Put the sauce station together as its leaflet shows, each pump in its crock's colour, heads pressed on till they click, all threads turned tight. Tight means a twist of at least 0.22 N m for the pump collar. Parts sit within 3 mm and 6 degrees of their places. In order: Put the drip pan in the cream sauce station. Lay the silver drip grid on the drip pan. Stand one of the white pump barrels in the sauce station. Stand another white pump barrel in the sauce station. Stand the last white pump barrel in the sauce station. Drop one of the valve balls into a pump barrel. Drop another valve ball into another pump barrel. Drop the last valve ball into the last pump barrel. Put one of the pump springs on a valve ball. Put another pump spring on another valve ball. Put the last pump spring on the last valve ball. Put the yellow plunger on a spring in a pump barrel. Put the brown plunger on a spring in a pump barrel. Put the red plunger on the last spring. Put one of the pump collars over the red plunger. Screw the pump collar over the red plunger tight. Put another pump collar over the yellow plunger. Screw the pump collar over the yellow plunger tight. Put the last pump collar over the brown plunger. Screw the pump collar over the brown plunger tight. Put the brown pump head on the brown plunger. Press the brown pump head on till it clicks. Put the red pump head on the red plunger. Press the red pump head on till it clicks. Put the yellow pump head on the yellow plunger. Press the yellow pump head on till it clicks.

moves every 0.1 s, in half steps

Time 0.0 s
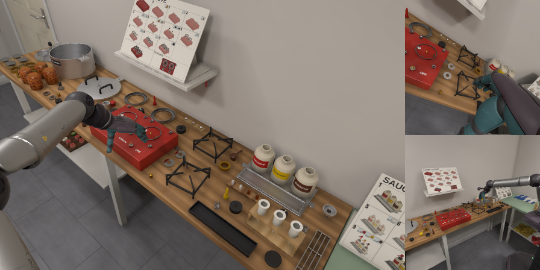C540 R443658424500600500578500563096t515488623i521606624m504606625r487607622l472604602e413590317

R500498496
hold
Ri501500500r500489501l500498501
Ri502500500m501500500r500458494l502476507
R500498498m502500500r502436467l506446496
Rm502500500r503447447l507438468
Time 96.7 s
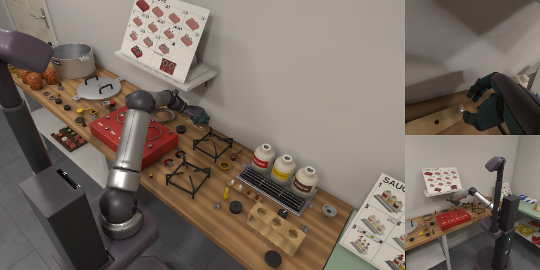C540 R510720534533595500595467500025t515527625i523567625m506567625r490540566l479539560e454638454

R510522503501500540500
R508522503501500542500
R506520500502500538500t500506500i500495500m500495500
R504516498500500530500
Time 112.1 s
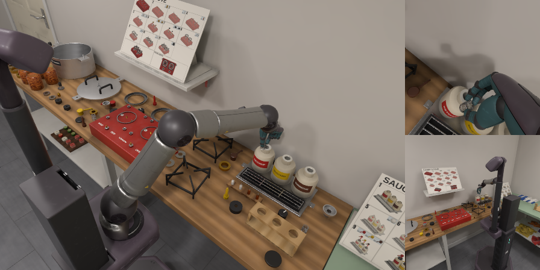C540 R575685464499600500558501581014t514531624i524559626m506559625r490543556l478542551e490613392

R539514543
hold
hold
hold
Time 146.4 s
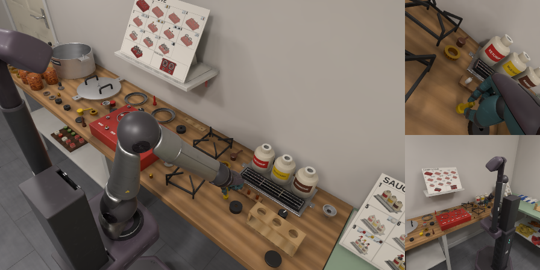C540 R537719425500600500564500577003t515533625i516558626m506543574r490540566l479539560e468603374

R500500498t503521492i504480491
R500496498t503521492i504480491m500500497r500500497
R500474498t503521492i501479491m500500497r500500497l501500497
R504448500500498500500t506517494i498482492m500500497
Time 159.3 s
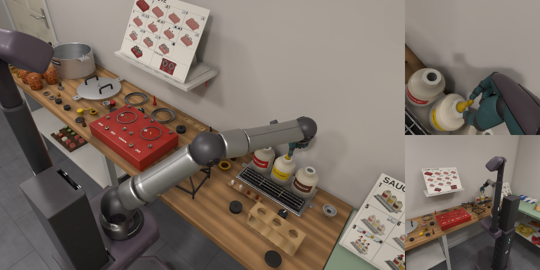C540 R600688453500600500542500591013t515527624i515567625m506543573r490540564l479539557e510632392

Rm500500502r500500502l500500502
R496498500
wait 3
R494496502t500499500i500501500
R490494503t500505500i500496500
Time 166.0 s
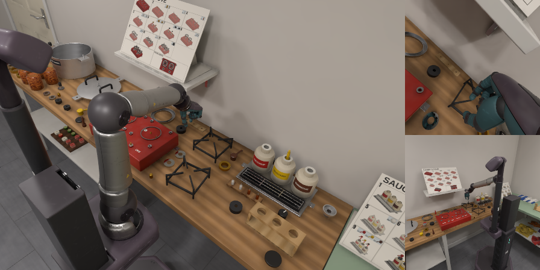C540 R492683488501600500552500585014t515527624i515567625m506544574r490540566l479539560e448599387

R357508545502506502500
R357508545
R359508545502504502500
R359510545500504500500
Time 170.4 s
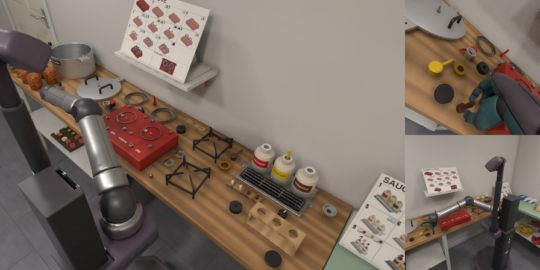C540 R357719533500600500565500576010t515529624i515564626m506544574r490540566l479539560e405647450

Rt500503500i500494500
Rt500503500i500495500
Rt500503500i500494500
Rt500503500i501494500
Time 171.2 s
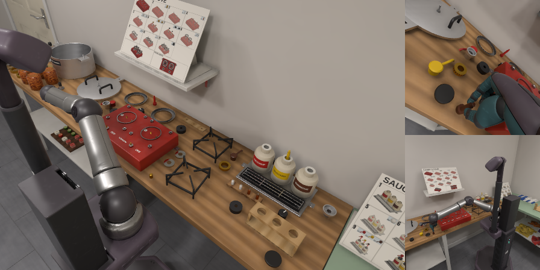C540 R358719533500600500565500576001t515533624i516555625m506544573r490540564l479539558e405647450

R500492496i504479489m500500497r500500497
R502466494t503524491i504477490m500500497r500500497l501501497
R505432488500504502500m500500497
R518396471500506502500m500500497r500500497l500500498e521448479
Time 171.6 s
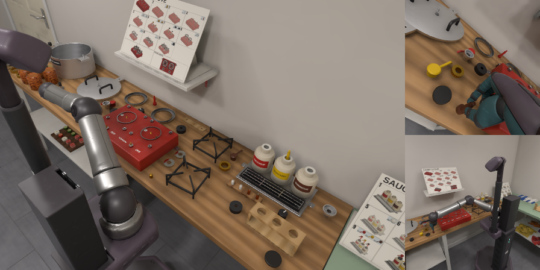C540 R358713532500600500565500576000t514535624i517555626m506544569r490540561l479540555e406645450

R537374454500510500500i504476489m500500497r500501497l500500498e538426468
R560370438500512500500
R583376427500512500500t505523491m500500497r500501497l500501498
R603392423500512500500
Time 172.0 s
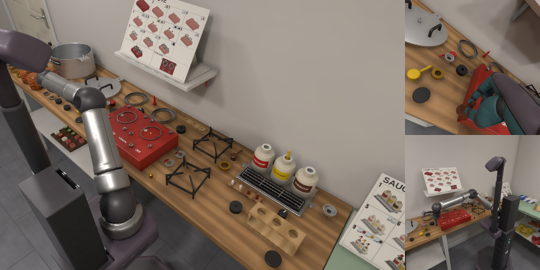C540 R367694523500600500570500572000t514535624i516555626m506544566r490541558l479540553e414631443

R617404422500512500500m500500497r500501498l500501498
R627418422498512498500
R635428423498514500500
R641438425498514498500m500501499r499501499l500501499e584426405
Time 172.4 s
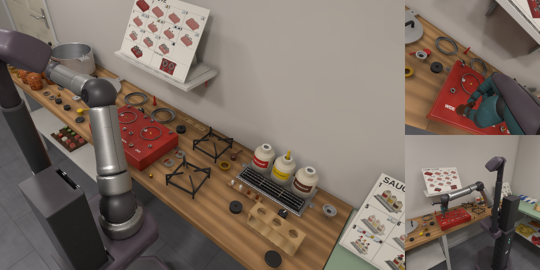C540 R387681511500600500574500567000t514535624i516555626m506544564r490542556l478541551e428615430

R647444427500514500500
R649452430500512498500
R651456432498512500500
R653460434498512500500
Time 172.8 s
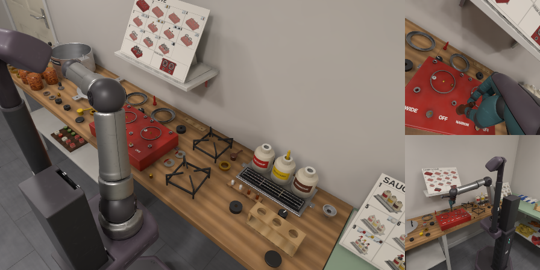C540 R410673501500600500579500562000t514535624i516555626m506545563r490542556l478542551e440604413

R655464436498514500500
R655466436500514500500
R656470438500514498500
R656472438500512498500
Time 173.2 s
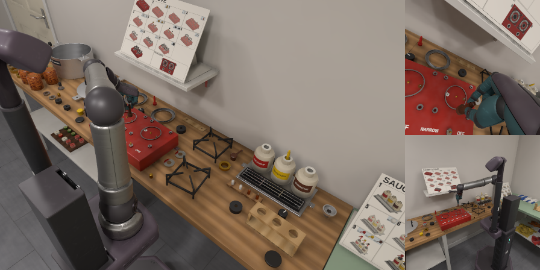C540 R435668492500600500583500556000t514535624i516555626m506545563r490542556l478542551e444600394

R658476440500512498500
R658478442500512500500
R660480442500512500500
R660482444500514500500
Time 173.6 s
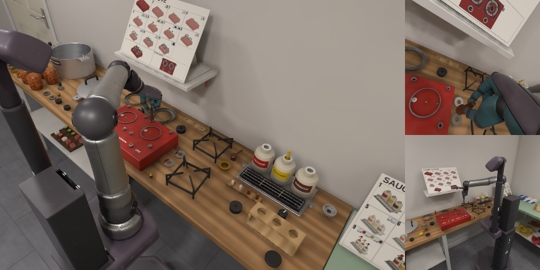C540 R460665483499600500586500551000t514535624i516555626m506545563r490542556l478542551e442599380

R660484444500514500500
R662486444500514500500
R662488446500512498500
R662490446500512498500
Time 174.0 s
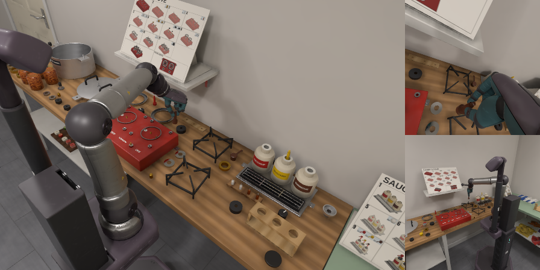C540 R485663475499600500590501544000t514535624i516555626m506545563r490542556l478542551e440599375

R662492446500512498500
R664494447500512500500
R664496449500514500500
R664498449500514498500
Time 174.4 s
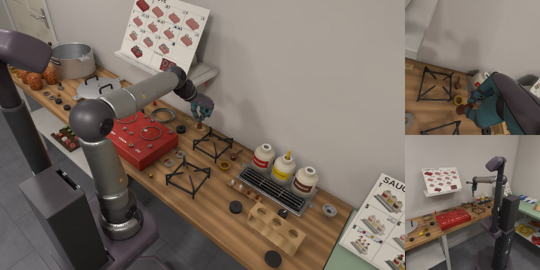C540 R510662468499600500592501538000t514535624i516555626m506545563r490542556l478542551e441599378

R664500449500514498500t506523491i505477489r500501500
R662500448500512498500
R664502449500512498500
R662504448500512498500
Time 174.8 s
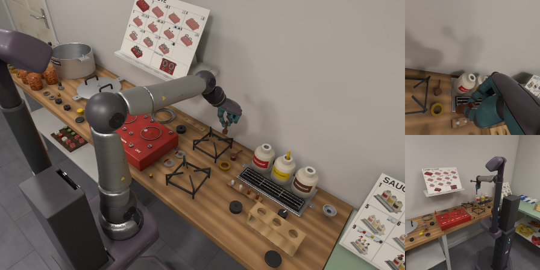C540 R536662461499600500595501532000t517534624i516555626m506545563r490543556l478542551e447599387

R662508448500512498500
R662510450502512498500
R662512448502514498500
R662514448500514500500t502523491
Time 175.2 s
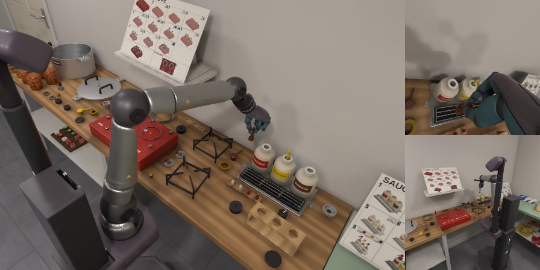C540 R559664454500600500597500526000t517534624i516555626m506545563r490543556l478542551e459601397

R662518448500514500500
R660522450500512498500
R660526450500512498500
R656530448500512498500
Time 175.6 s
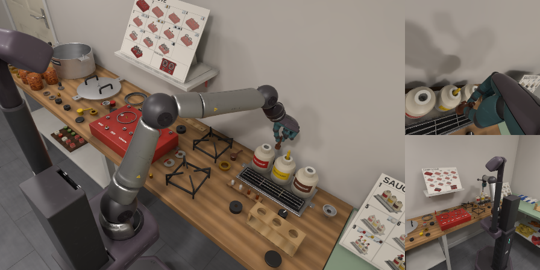C540 R584667447499600500598501519001t517534624i516555626m506545563r490543556l478542551e477609404

R656538448500512498500
R650550450502512498500
R639560453502512498500
R611568461500512498500
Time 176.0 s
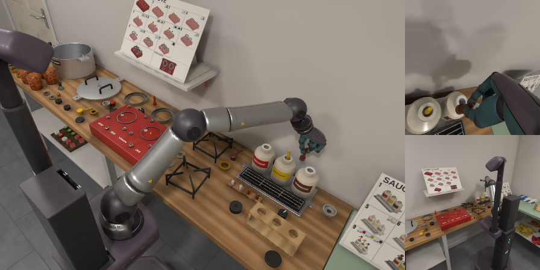C540 R609674439499600500599501513001t517534624i516555626m506545563r490543556l478542551e497622406

R576568473
R541550485500506498500t501523491
hold
hold
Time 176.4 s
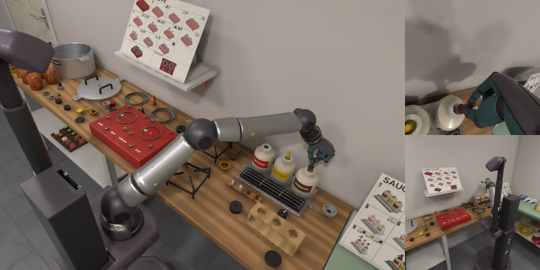C540 R619683436500600500600500509000t516534624i516555626m506545563r490543556l478542551e506631407

hold
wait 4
R496498500
R494498500
hold
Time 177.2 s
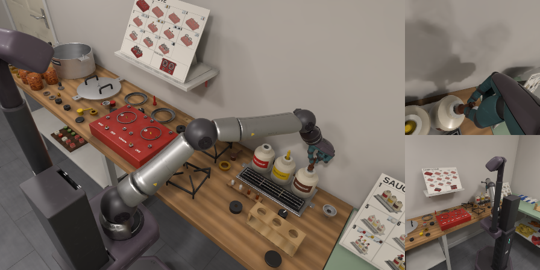C540 R619684436500600500600500508000t516534624i516555626m506545563r490543556l478542551e506631407

hold
hold
hold
R500500500500500496500
R502504502500500494500
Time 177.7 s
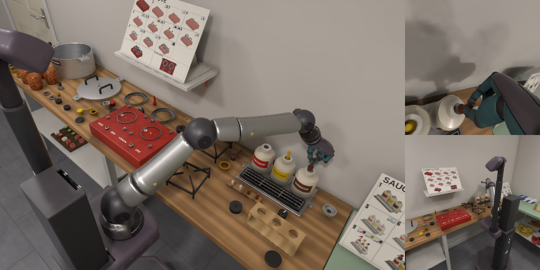C540 R619684436501600500600499508000t516534624i516555626m506545563r490543556l478542551e505631407

R502508502500500494500
R500510502
R498508500
R498506500
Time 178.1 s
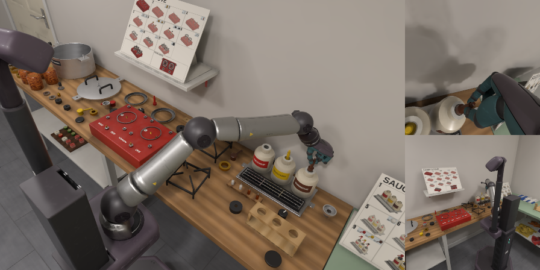C540 R619685437503600500600497508000t516534624i516555626m506545563r490543556l478542551e505630408

R498506498
R498506498
R498506498
hold
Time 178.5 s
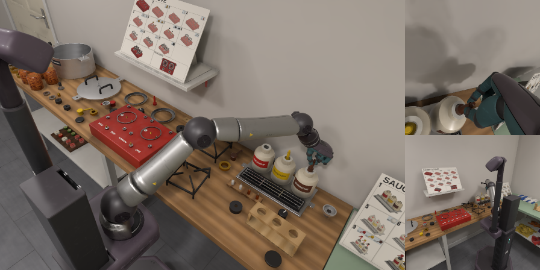C540 R619686437503600500600497508000t516534624i516555626m506545563r490543556l478542551e505630408

hold
Rt501523491i505477489
hold
hold
R498504500t502530487i506470484
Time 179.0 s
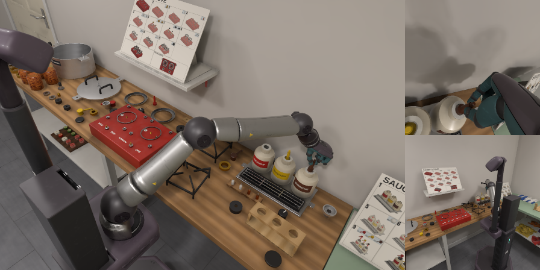C540 R619687437503600500600497508000t516535624i516555626m506545563r490543556l478542551e505630408

R496510500500500498500t502531485i506469482
R496516500i507468482
R496520500t503532485
R498524500
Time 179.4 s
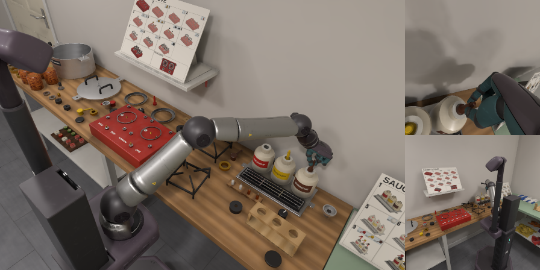C540 R619688437504600500600496508000t515535624i516555626m506545563r490543556l478542551e504630408

R498526500
R498528500
R498532500
R498532500
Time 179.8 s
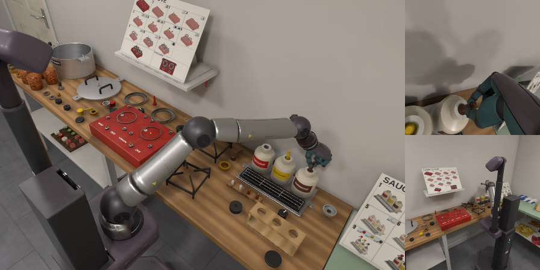C540 R619690437504600500600496508000t513535624i516555626m506545563r490543556l478542551e505630408

R496528500
R496522498
R496518498
hold
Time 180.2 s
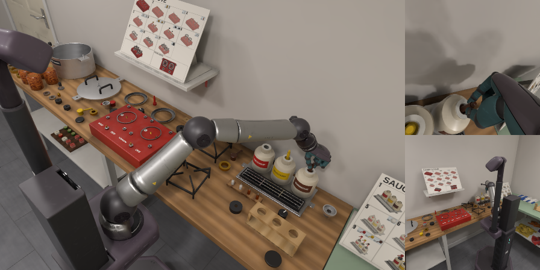C540 R619691437504600500600496508000t513536623i516555626m506545563r490543556l478542551e505630408

hold
Rt507531486
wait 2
R496506498t503516494i503483493
R496500498t499500500i500499500
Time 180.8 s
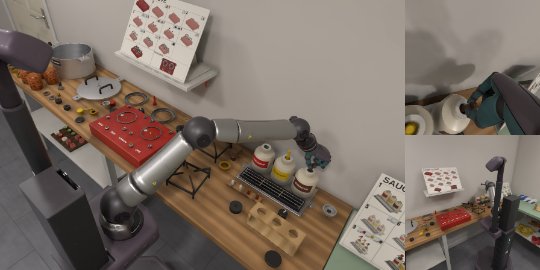C540 R619691437504600500600496508000t513535623i516555626m506545563r490543556l478542551e505630408

Rt500498500i500502500
Rt500496500i500504500
R498498498t501491500i499510499m500500502r500499502l500499501
R498496500t502491500i499511499m500501504r500497503l501498505
